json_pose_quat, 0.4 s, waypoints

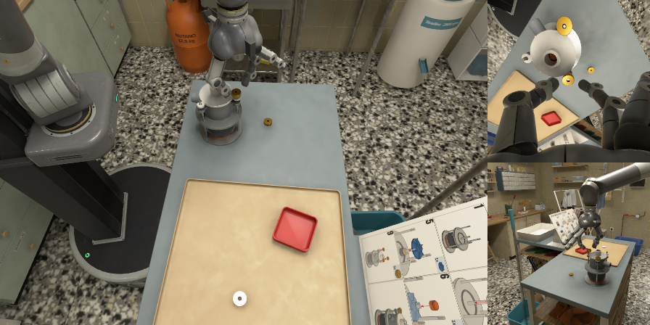R 524 -54 1052, -1 0 -100, 87 50 -1, 36, tips 0 -31 176, 30 125 157, 0 29 178, -30 125 157. Camera 476 -603 1563, 6 53 -85, 99 -14 -2
{"arm": {"position": [0.524, -0.054, 1.052], "rotation": [0.002, -0.500, -0.866, 0.003], "gripper": 0.036, "thumb": [0.000, -0.031, 0.176], "index": [0.030, 0.125, 0.157], "middle": [0.000, 0.029, 0.178], "ring": [-0.030, 0.125, 0.157]}}

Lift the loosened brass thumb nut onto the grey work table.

{"arm": {"position": [0.524, -0.054, 1.038], "rotation": [-0.002, -0.519, -0.855, 0.002]}}
